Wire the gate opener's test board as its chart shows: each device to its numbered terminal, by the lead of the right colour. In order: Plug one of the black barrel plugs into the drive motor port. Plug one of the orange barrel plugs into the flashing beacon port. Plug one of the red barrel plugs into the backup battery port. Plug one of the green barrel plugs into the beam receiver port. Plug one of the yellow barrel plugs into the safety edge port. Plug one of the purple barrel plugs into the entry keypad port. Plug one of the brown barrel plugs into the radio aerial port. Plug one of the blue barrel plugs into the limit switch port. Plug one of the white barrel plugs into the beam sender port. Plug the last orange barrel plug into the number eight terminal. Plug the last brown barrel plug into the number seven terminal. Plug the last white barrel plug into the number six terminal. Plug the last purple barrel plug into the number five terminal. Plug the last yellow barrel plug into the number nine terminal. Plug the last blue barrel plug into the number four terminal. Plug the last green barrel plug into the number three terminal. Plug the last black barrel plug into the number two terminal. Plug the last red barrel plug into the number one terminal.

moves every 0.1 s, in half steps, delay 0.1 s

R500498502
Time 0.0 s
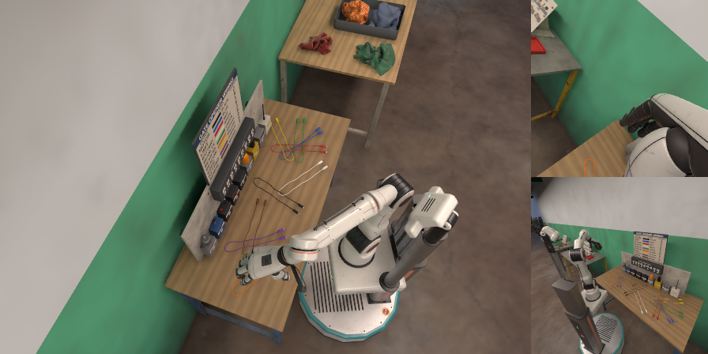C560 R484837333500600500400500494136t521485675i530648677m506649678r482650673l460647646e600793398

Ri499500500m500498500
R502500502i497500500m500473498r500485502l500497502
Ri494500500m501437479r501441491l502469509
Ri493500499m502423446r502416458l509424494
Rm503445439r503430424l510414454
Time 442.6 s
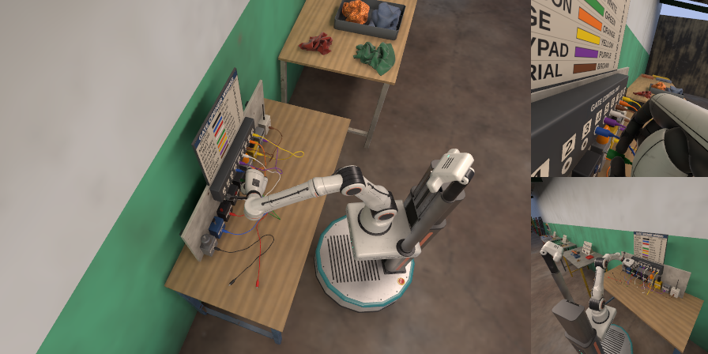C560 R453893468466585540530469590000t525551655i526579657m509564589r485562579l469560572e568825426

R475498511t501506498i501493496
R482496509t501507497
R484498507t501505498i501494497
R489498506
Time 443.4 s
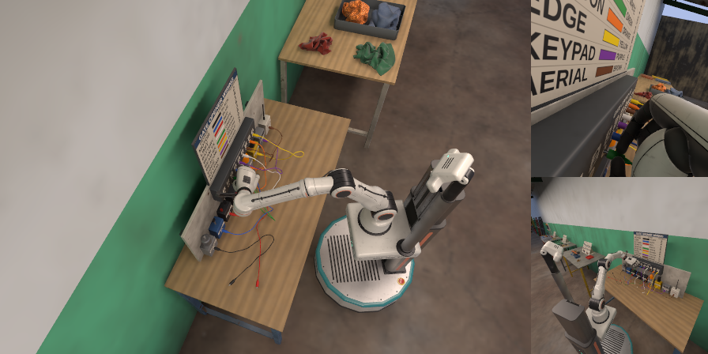C560 R445894471470587539529469591000t525551655i526579657m509564589r485562579l469560572e560830427

Rt501508497i501492495
Rt502510496i502489494m500500501
R498496502t503515493i503485491
R494494501t503516493i504484491
R491496502
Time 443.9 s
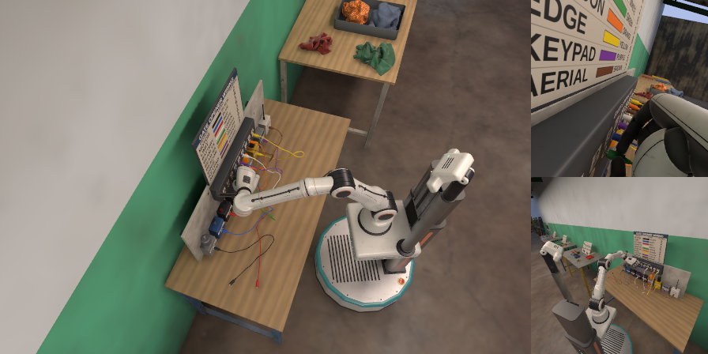C560 R445893471470587539529469591000t525552655i526579657m509564589r485562579l469560572e560830427

R487496505i501483490
R484500501t503516491i493486491
R479500502
R487502504500498498500i501484490m500500499
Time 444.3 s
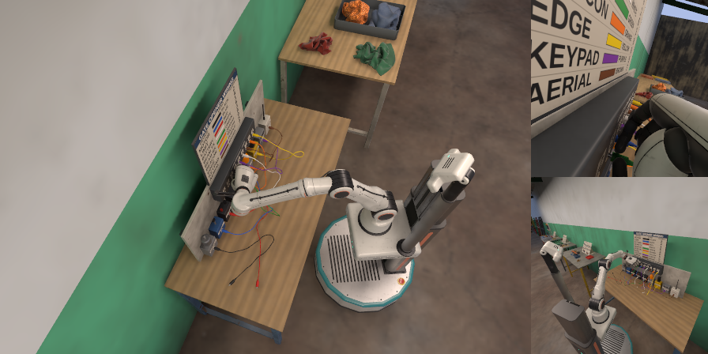C560 R443893472470587539530469590000t521551656i526580657m509564589r485562579l469560572e559832427

R491498502
hold
R494496501t504515492
hold
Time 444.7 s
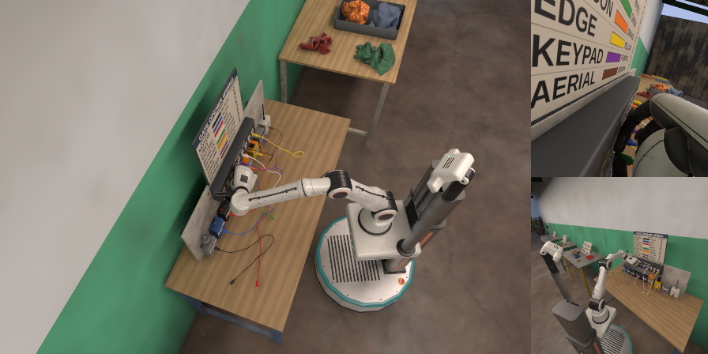C560 R442894472470587539530470590000t523553654i530580657m509564589r485562579l469560572e557833427

R494496501
R498496500
R502496498
R505496497
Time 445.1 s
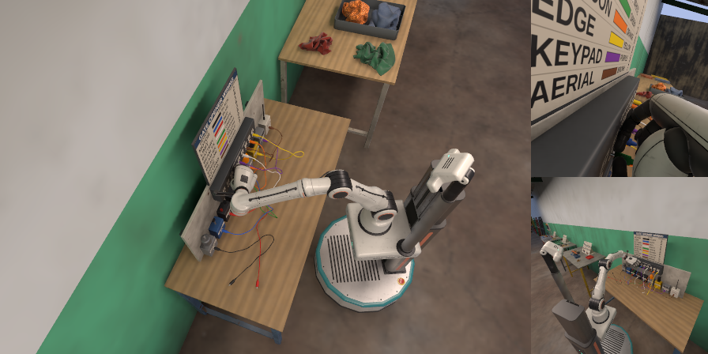C560 R442894472470587539530470590000t523552654i531580657m509564589r485562579l469560572e557833427

R507494497
R505494497
hold
hold
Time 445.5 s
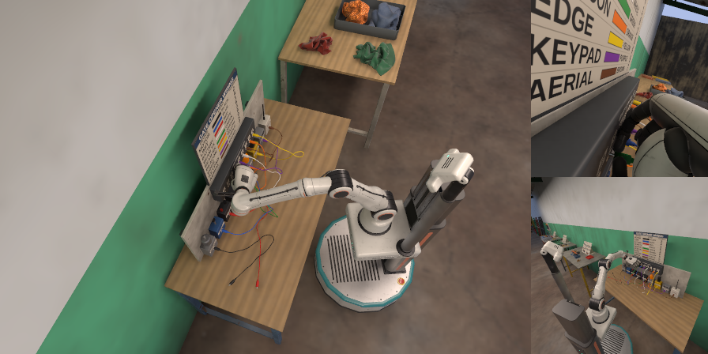C560 R443893472470587539529469590000t523553654i531580657m509564589r485562579l469560572e558832427

hold
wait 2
R500496498
R500498500t504513494i498486492
Rt503512494i497487492
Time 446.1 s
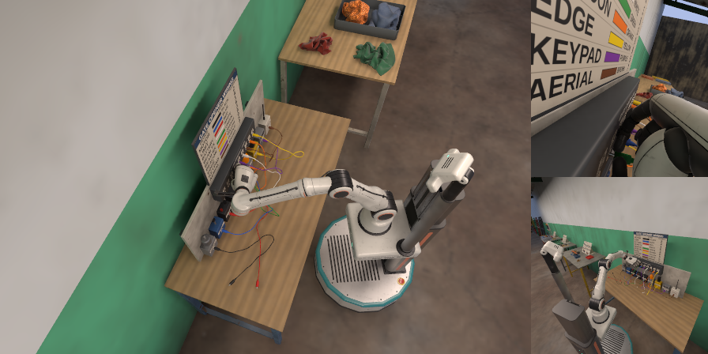C560 R443893472470587539529469590000t523553654i531580657m509564589r485562579l469560572e558832427

Rt504511495i498488493
Rt503508497i499491495
Rt503505498i501494497
hold
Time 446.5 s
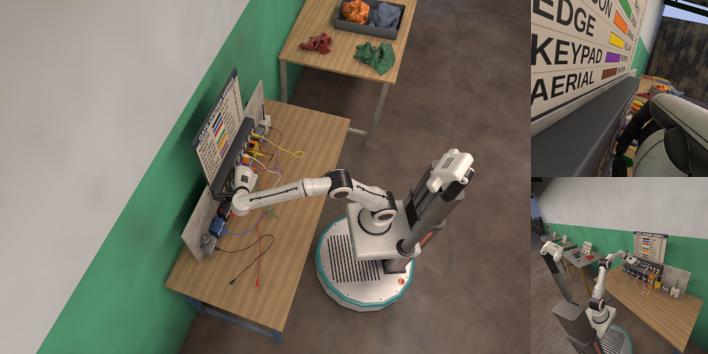C560 R443893472470587539529469591000t522552655i526580657m509564589r485562579l469560572e558832427

Ri501495497
Rt501505497
hold
hold
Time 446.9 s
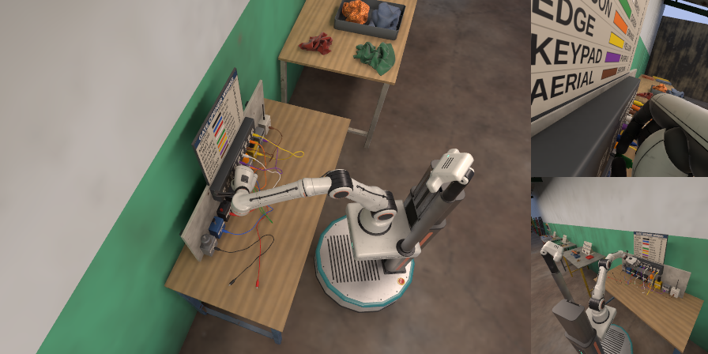C560 R443893472470587539529469591000t523551655i526580657m509564589r485562579l469560572e558832427

hold
hold
hold
hold
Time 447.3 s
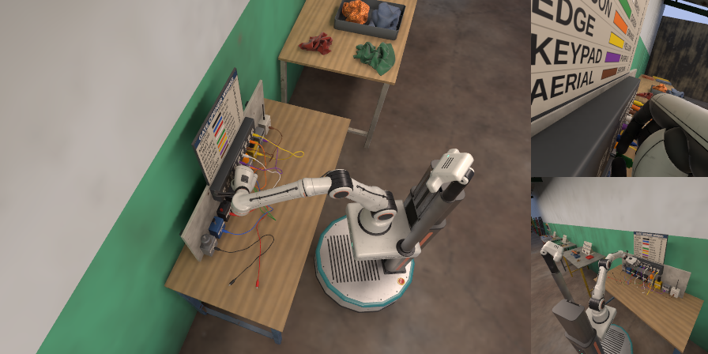C560 R443893472470587539529469591000t523551655i526580657m509564589r485562579l469560572e558832427

hold
Rt500505498m500500501
hold
hold
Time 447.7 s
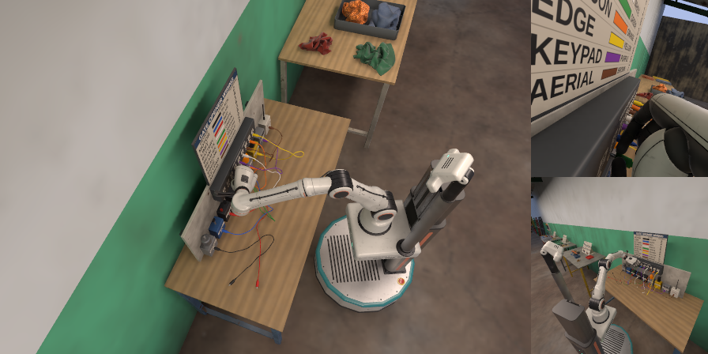C560 R443893472470587539529469591000t523551655i526580657m509564589r485562579l469560572e558832427

hold
hold
hold
R500498502
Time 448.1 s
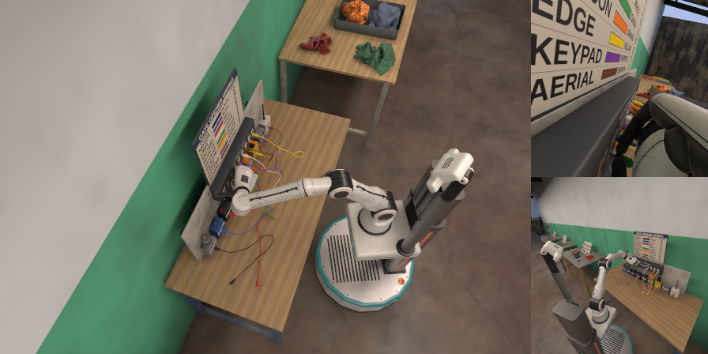C560 R443893472470587539529469591000t523551655i526580657m509564589r485562579l469560572e558832427

hold
R497498504
hold
R498498502t500506497i501494497
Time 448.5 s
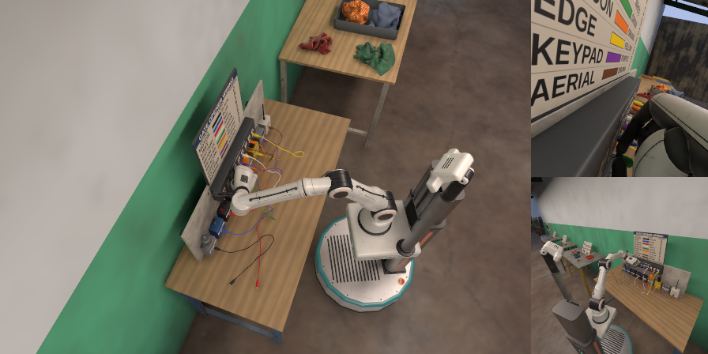C560 R442893472470587539529469591000t522551655i526580657m509564589r485562579l469560572e558832427

Rt501507497i502493497
Rt501508497i502492496
Rt501509496i502491495
Rt501510496i501490495
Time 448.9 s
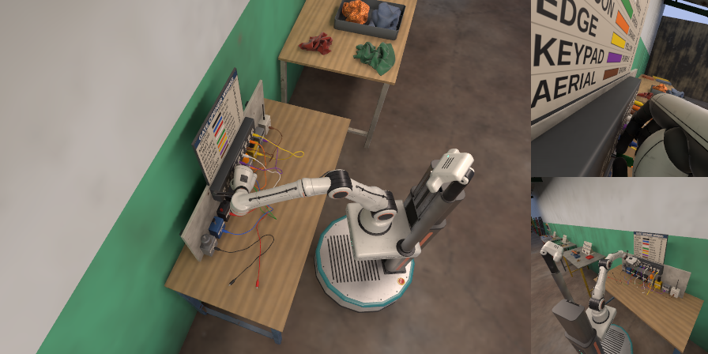C560 R442893472470587539529469591000t522552654i527580657m509564589r485562579l469560572e558832427

Rt501510495i501489494
hold
Ri503488493m500500499
hold
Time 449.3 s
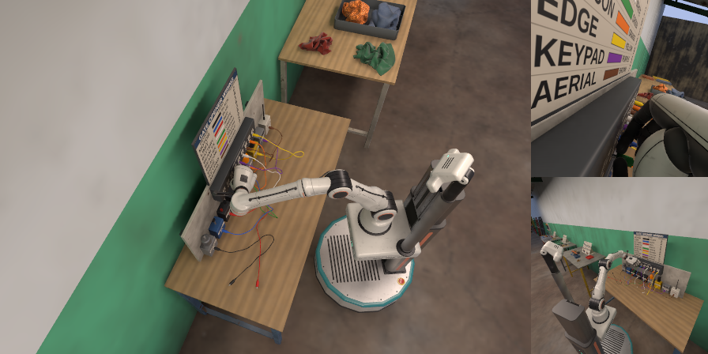C560 R442893472470587539529469591000t521552654i526580657m509564589r485562579l469560572e558832427

hold
hold
hold
hold
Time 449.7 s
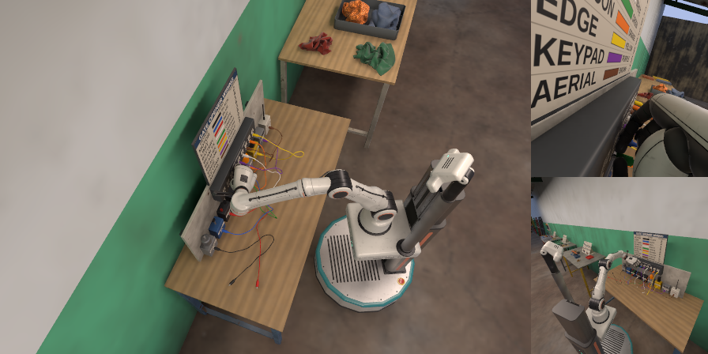C560 R442893472470587539529469591000t521552654i527580657m509564589r485562579l469560572e558832427

hold
R498496502t501511495
R496496501i501487493
R495498503
R495498503
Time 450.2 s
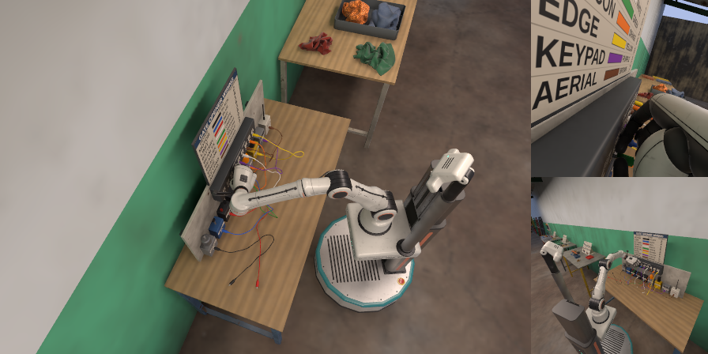C560 R441893472470587539529469591000t520552654i527580657m509564589r485562579l469560572e557833427

R495498503
R495498503
hold
hold
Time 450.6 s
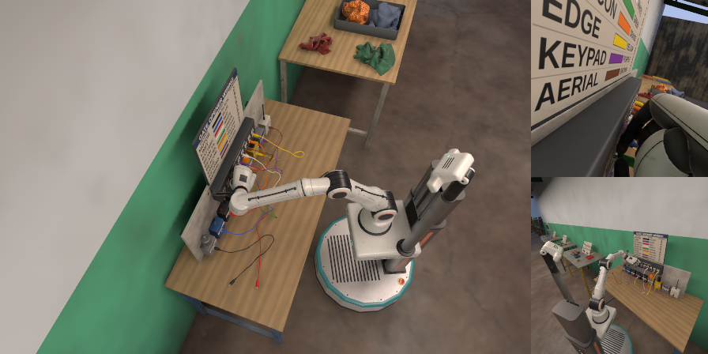C560 R441893472470587539529469591000t519552654i526580658m509564589r485562579l469560572e557833427

R498498502
R500498502
R502498500
hold
Ri503486492
R502498500
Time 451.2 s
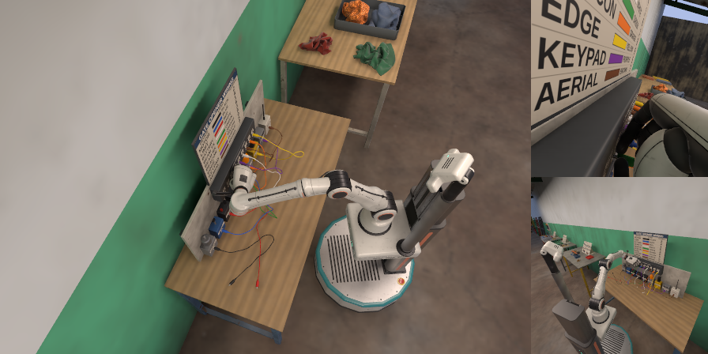C560 R441893472470587539529469591000t520552654i526580658m509564589r485562579l469560572e557833427

hold
hold
Rt502509496i502488493
Rt502507497i501491494
Rt503505498i501493496
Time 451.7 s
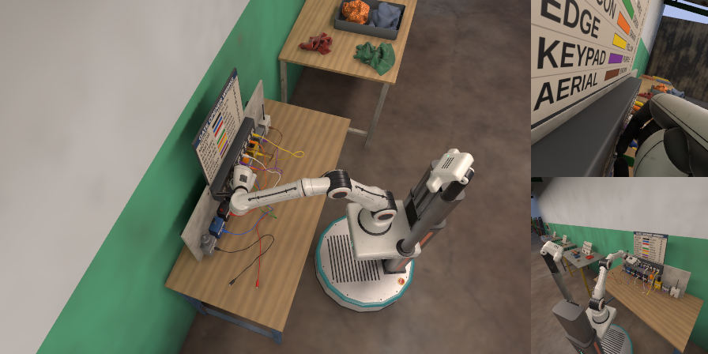C560 R441893472470587539529469591000t520552654i526580658m509564589r485562579l469560572e557833427

Rt503504499i501494497
Rt503503499i501495497m500500501l501499501
Rt503503499i501496498m500500503r500499502l501499502
R504498501t503502499i501497498m500499504r500498503l501498503
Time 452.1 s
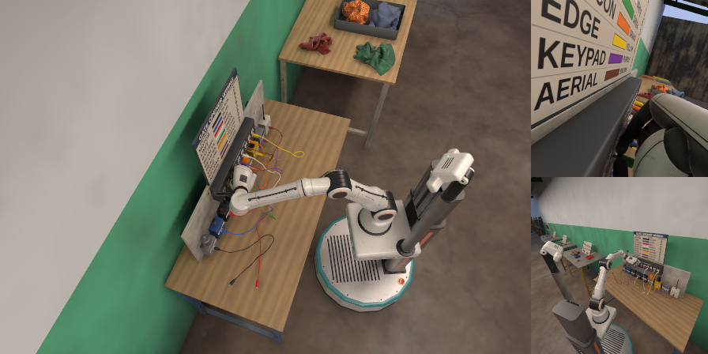C560 R441893472470587539529469591000t521552654i526580657m509564589r485562579l469559572e557833427

Rm500499505r500498504l501498504
R504498501m500499505r500499504
R506498499i500498499m500499504r500499504l501499503
R506498499m500500504l501500503
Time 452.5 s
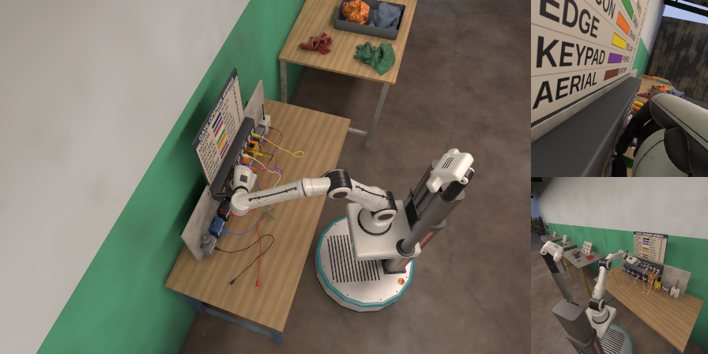C560 R442893472470587539529469591000t523551655i526580657m509562595r486559585l469557576e558833427

R506498499m500500503r500499503
Rm500500503l501500502
hold
Rt501502500r500500501
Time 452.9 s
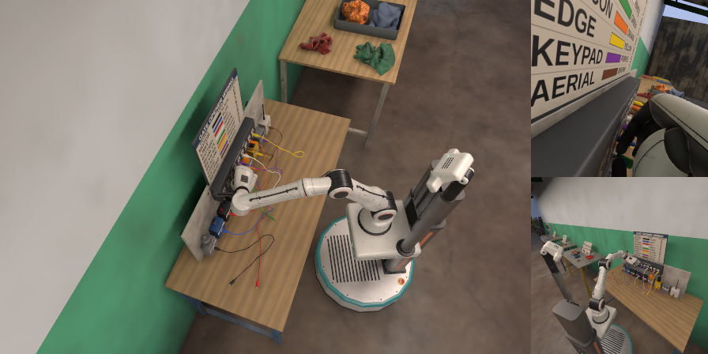C560 R442893472470587539529469591000t523551655i526580657m509562599r486558588l470557580e558832427

Rm500500501l500500501
Rt501503499r500500501
R513496498500500498500t501505498i501496498m500500499r500500498l500500499
R528494493500498498500t500505497m500500496r500501496l501501497
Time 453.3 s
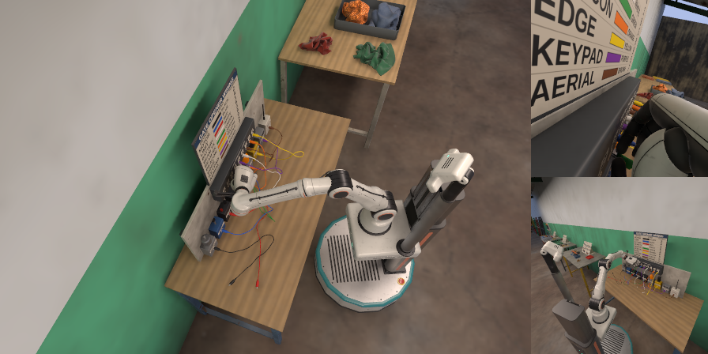C560 R443893472470587539529469591000t523551655i526580657m509562600r486558589l469557580e558832427

R548492485501496496500i501495497
R567488479499496494500t500506497m500500496r500501496l501501497
R583488474494498501500i501494497m500500496r500501496l500501497
R591488471489500512500t500507497i501493496m500500496r500501496l500501497
